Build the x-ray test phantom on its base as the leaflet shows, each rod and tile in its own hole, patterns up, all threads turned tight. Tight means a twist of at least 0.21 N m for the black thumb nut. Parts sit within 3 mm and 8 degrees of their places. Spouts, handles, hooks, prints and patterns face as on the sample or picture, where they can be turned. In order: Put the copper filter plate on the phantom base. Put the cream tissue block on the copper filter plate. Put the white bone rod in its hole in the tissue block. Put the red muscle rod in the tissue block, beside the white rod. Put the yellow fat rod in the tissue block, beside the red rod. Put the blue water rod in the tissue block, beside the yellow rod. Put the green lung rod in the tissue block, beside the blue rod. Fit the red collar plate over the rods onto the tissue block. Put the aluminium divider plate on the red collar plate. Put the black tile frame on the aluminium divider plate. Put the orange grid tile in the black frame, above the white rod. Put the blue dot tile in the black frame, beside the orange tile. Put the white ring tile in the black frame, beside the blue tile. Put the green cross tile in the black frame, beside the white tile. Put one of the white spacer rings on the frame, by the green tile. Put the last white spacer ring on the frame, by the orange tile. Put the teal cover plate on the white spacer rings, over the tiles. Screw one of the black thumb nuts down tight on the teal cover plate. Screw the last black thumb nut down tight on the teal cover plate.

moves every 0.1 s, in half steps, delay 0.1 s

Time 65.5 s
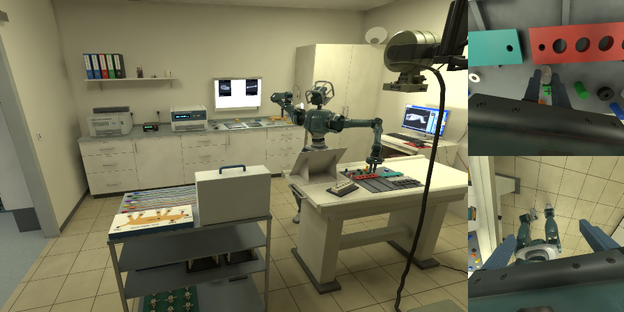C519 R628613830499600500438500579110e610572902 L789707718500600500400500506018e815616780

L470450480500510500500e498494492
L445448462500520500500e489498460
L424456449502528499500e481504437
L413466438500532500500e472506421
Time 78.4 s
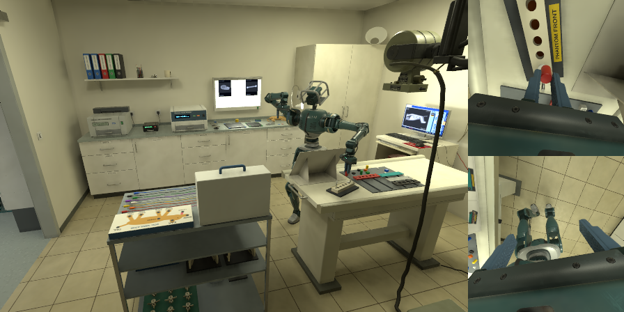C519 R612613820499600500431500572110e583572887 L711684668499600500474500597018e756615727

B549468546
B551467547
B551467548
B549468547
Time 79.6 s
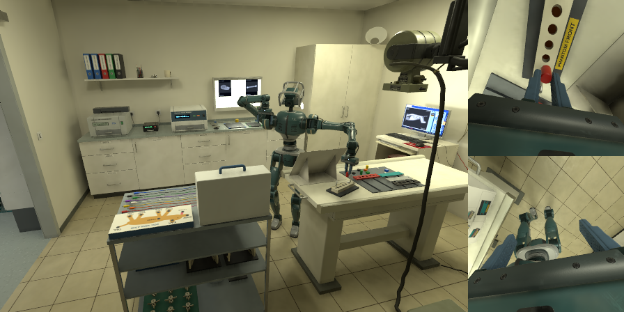C519 R568613775500600500411500545110e522572832 L711684664500600500444500583018e735615735

hold
hold
hold
L497524499
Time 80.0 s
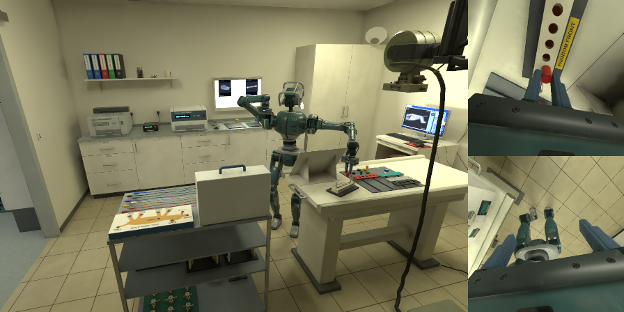C519 R568613775499600499411500545110e522572832 L711684664500600500444500583018e735615735

L496546500
L495552498500502500500
L495546498
L496528500
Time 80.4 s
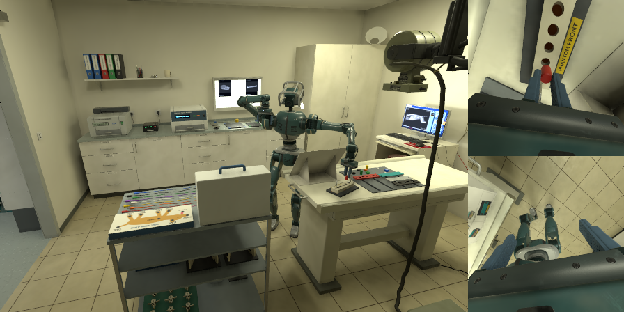C519 R568613775499600499411500545110e522572832 L710693664500600500444500583018e733618733

hold
hold
hold
hold
L502504499
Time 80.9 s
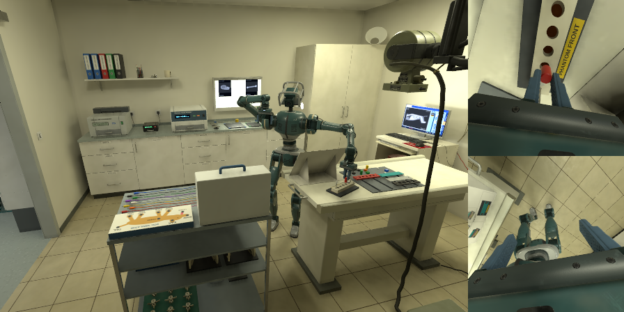C519 R568613775499600499411500545110e522572832 L710696664500600500444500583018e733618733

L502510499
L502512499
L502510499
L502510499
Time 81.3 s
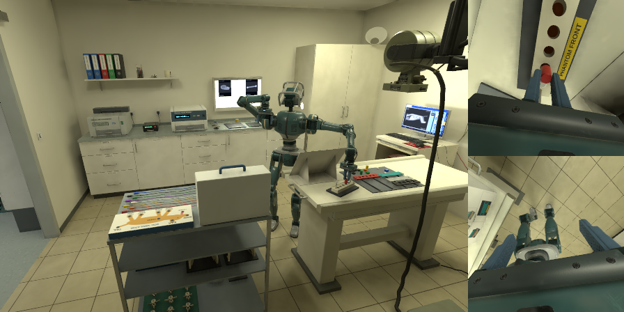C519 R568613775499600499411500545110e522572832 L710698664500600500444500583018e732619732

L502510499
L500512500
L500512500
L500510500
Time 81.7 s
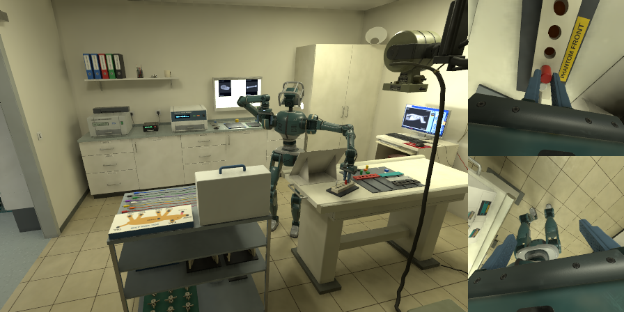C519 R568613775499600499411500545110e522572832 L710701664500600500444500583018e732620732

L499510498
L500510500
L500510500
L500512500
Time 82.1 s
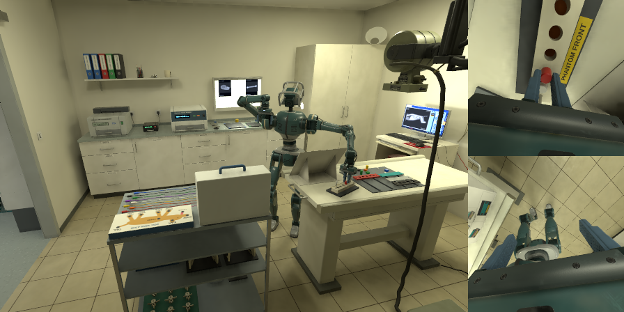C519 R568613775499600499411500545110e522572832 L710703664500600500444500583018e731620731

L500512500
L500510500
L500510500
hold
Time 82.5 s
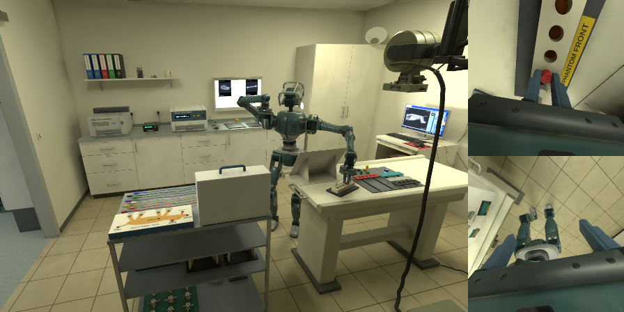C519 R568613775499600499411500545110e522572832 L710705664499600500444500583018e731621731

hold
hold
L500502500500500500510
hold
hold
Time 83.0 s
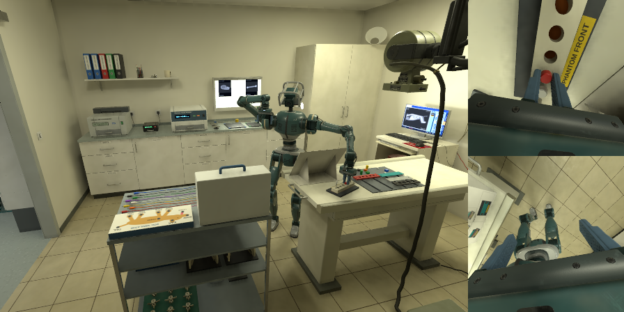C519 R568613775499600499411500545110e522572832 L710706664499600500444500583028e731621731

hold
L500488500
L500466500
Re500500500 L506440506e520476516
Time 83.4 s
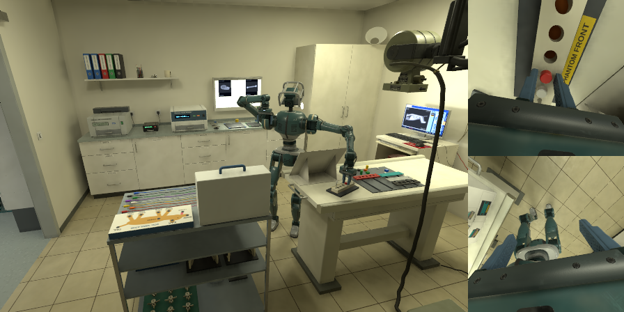C519 R568613775499600499411500545110e522572832 L710704664500600500444500583028e732620731

L517416518e535472531
L539420538e553482551
L561446560
L577474576500500500504
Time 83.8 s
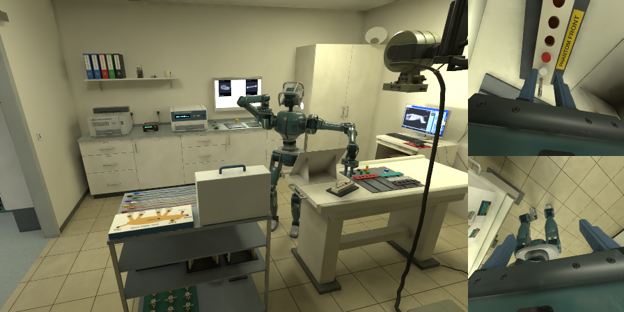C519 R568613775499600499411500545110e522572832 L716687670500600499444500583028e743617742

L582492582
L583500584
L582502582
L582504582
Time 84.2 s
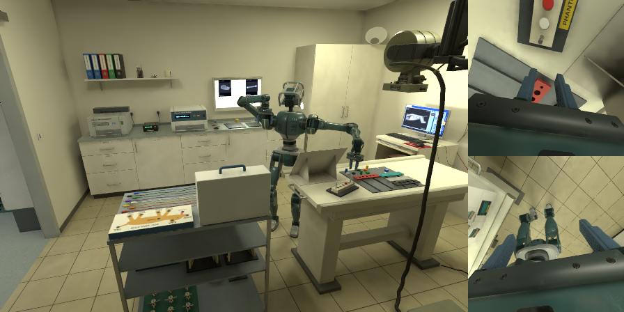C519 R568613775499600499411500545110e522572832 L735686688499600499444501583032e756625764

L583508584e526538596
L583510584502498499500
L582514582
L582516582e505522587
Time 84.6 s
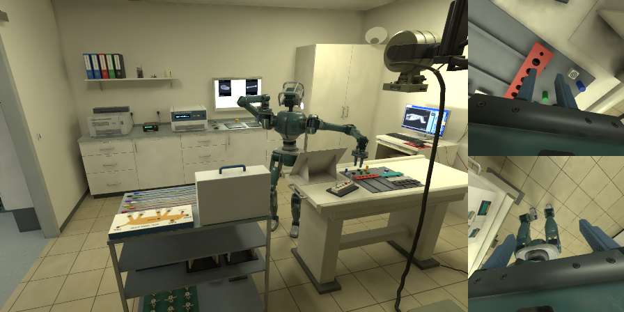C519 R568613775499600499411500545110e522572832 L753687706500600499444500583032e760632785

L582518585500498500500
L581518583
L581520583502498499500e493508570
L579522584502498499500e490508565
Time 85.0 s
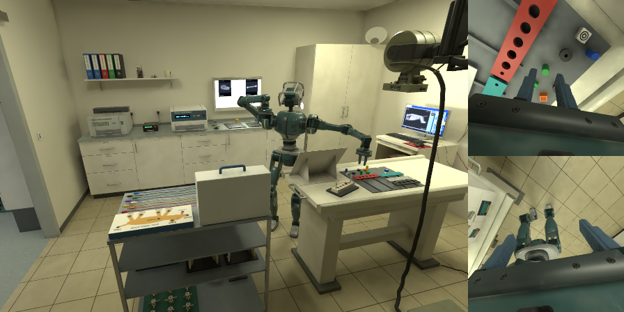C519 R568613775499600499411500545110e522572832 L771691725500600499443501582032e759635802

L579524584500498500500e489506559
L578524583500498500500e489504550
L576524579502496499500e489504538
L564520565e490504528
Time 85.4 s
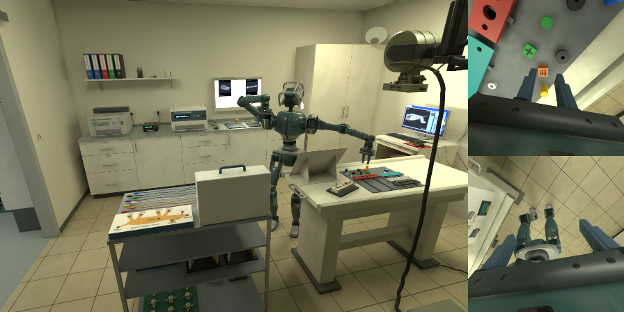C519 R568613775499600499411500545110e522572832 L788697744499600499441500581032e756636813

L545514548
L527508528
L511502512
hold
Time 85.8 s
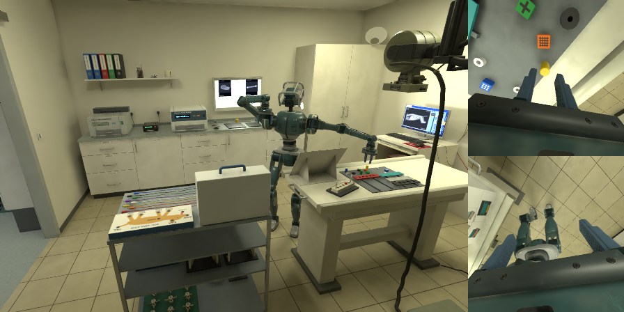C519 R568613775499600499411500545110e522572832 L797699753500600500441500581032e756636816

hold
L502520499
L503540498
L503542498
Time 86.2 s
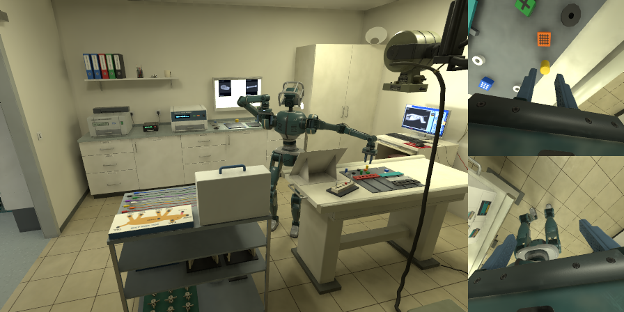C519 R568613775499600499411500545110e522572832 L797702753500600500441500580032e756638815

L502532499500500500479
L500518500
hold
hold
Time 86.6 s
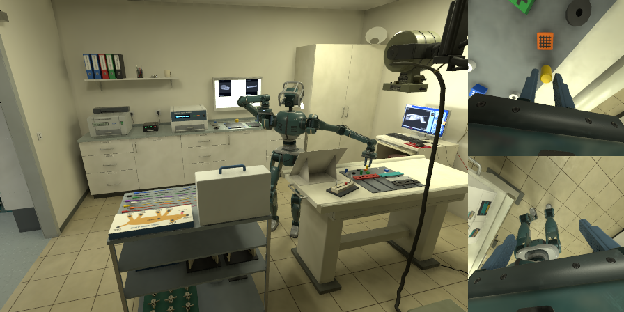C519 R568613775499600499411500545110e522572832 L798708753500600500441500580019e755639814

hold
hold
L498496501500500500492
L495480496
L488460486
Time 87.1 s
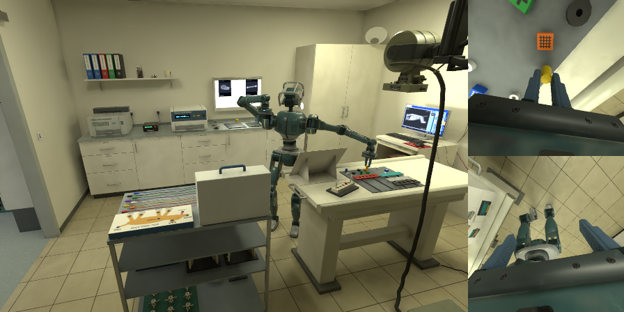C519 R568613775499600499411500545110e522572832 L798707753500600500441500580018e756639814

L464450465
L443452442e506492485
L428464428
L421474420
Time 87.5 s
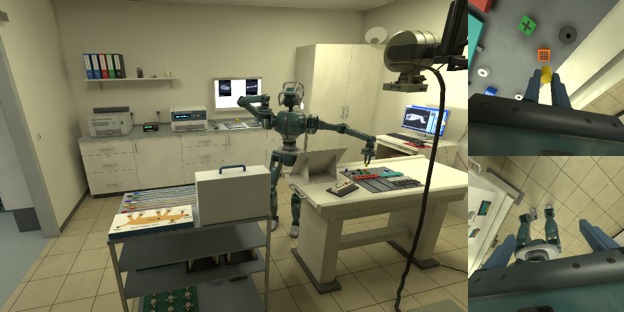C519 R568613775499600499411500545110e522572832 L789697743500600500441500580018e757636811

L418480418498502501500
L416480419e509500442
L416478419e508500432
L418478418e507492425
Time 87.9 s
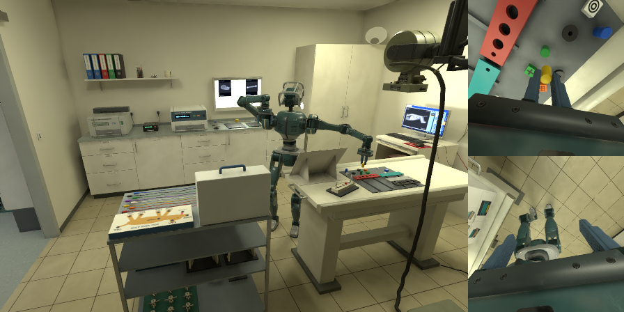C519 R568613775499600499411500545110e522572832 L770692725500600499441501581018e759635799

L418480418500502500500e503490418
L418480418
L418478418
L418480418
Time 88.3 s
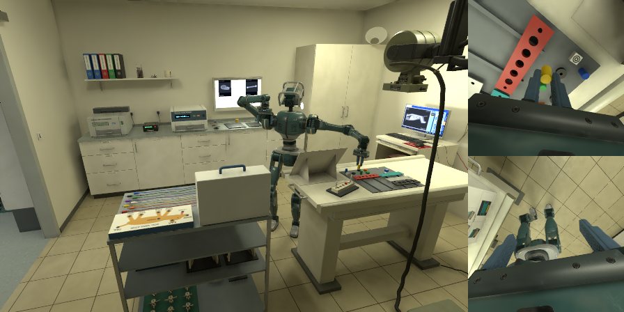C519 R568613775499600499411500545110e522572832 L752688707500600500442500581018e759631780

L415480417
L418480418500502500500
L418478418
L418478418
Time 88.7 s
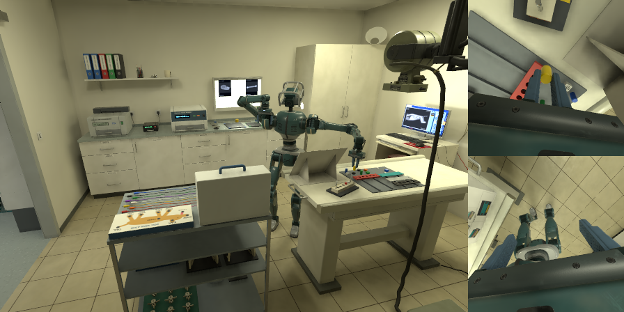C519 R568613775499600499411500545110e522572832 L733683689500600500443500582018e753622759

L418478418
L418480418498502501500
L418492418e426464415
L422508422
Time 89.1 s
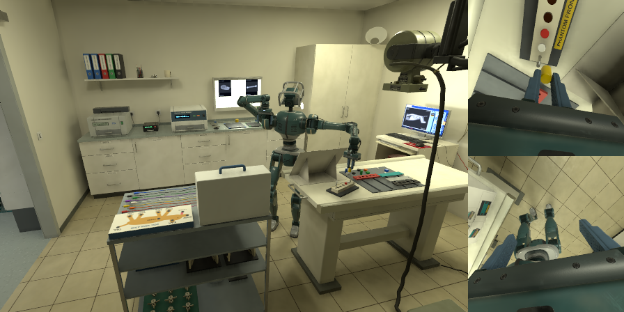C519 R568613775499600499411500545110e522572832 L715679670500600500443500582018e739615738

L444542440
L464578465
L487576484
L498556497
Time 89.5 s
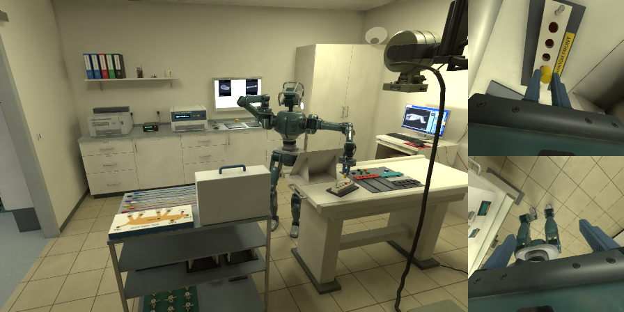C519 R568613775499600499411500545110e522572832 L703690659500600500443500582018e727617728

L501528502
L501508502
hold
hold
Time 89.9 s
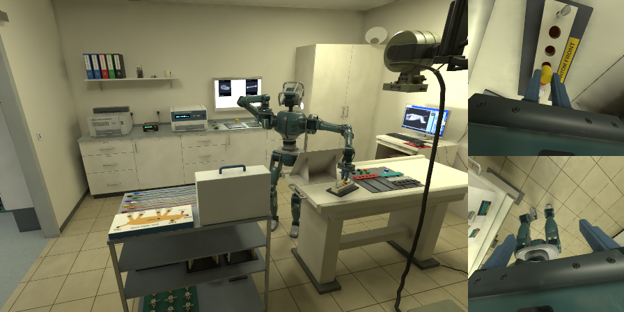C519 R568613775499600499411500545110e522572832 L704695659500600499443500582018e727618728

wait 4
L502504499
L502508499
L500510500
L498510501
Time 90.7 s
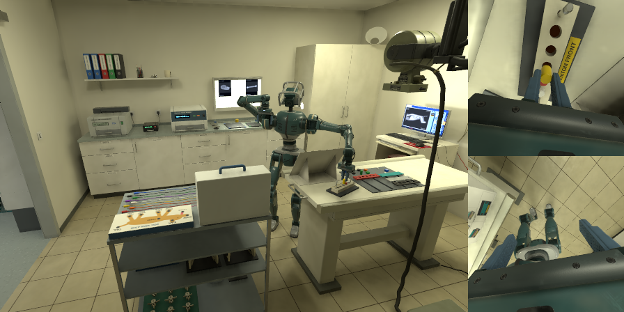C519 R568613775499600499411500545110e522572832 L704697659500600499443500582018e727619728

L498510501
L500510500
L500510500
L500510500
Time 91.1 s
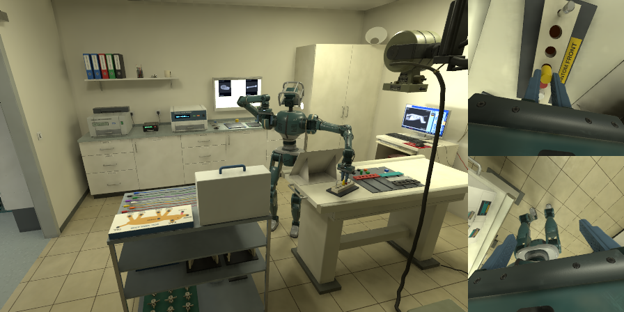C519 R568613775499600499411500545110e522572832 L704699659500600499443500582018e726620728

L500510500
L500510500
L500510500
L500510500
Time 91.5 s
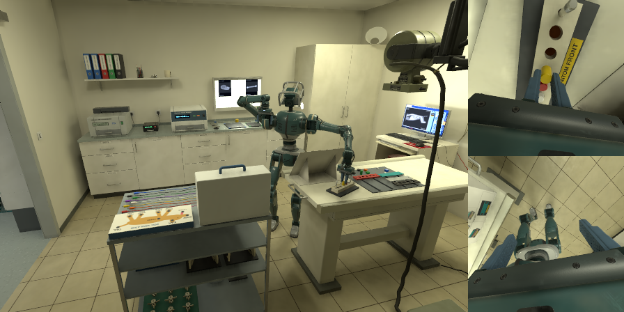C519 R568613775499600499411500545110e522572832 L704701659500600499443500582018e726621727

L500510500
L500510500
L500510500
L500510500
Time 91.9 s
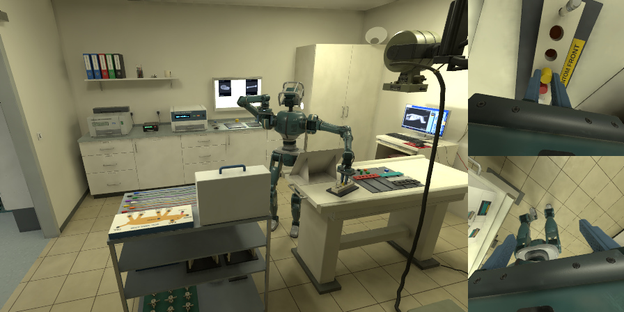C519 R568613775499600499411500545110e522572832 L704703659500600499443500582018e725622727

L500510500
L500510500
L500508500
Le494494494
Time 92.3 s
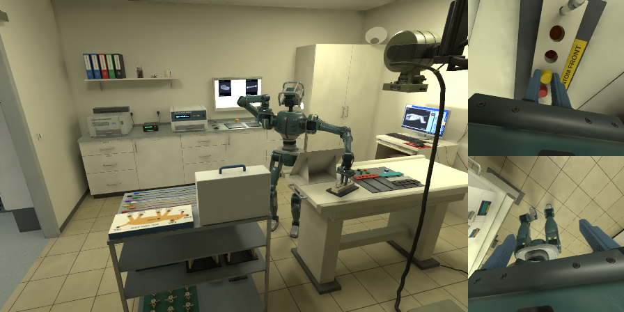C519 R568613775499600499411500545110e522572832 L704705659500600499443500582018e725622727

hold
hold
hold
L500502500500500500510
hold
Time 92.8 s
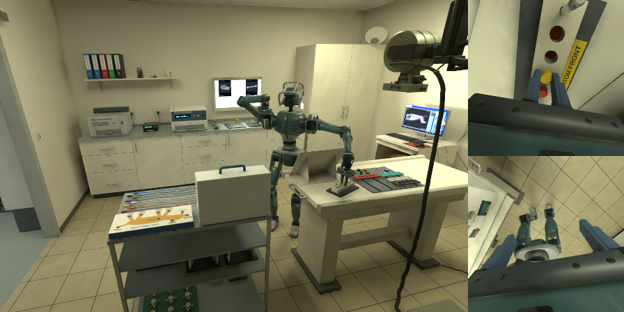C519 R568613775499600499411500545110e522572832 L704705659500600499443500582018e724621726

hold
hold
L500488500
L500466500
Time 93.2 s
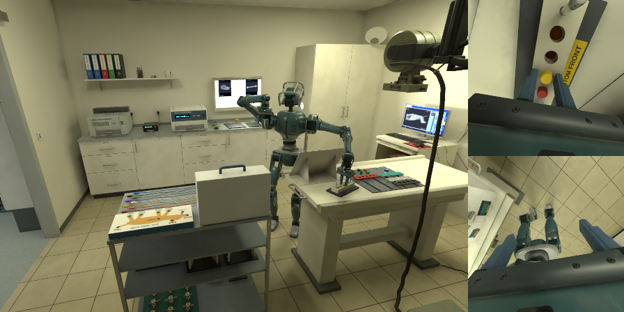C519 R568613775499600499411500545110e522572832 L704705659500600499443500582028e724621726

L503436501
L504410503
L517408518
L541428541
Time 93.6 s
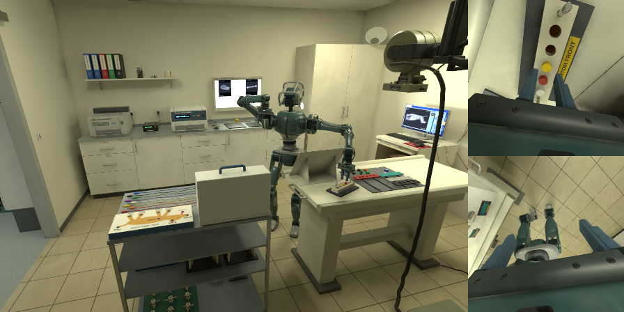C519 R568613775499600499411500545110e522571832 L704690660500600499443501583028e730616731

L566464562503500501504
L576504572503498501500
L581528576
L583536580500498500500
